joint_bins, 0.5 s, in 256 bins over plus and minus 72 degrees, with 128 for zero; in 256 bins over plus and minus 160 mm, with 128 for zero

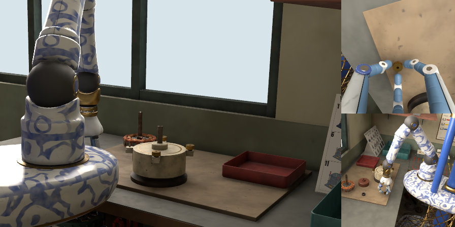R joints -50 32 -1 130 1 18 70, 285 263 36, 0 0 -100, 93 -37 0, 31, tips 0 -25 146, 20 11 146, -20 11 146. Torso joints 557. Base. Camera -406 -1039 473, 60 78 -19, 80 -60 3

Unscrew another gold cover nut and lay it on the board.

131 117 116 116 137 151 155 63 128 128 128 128 128 128 128 128 128 128 128 128 128
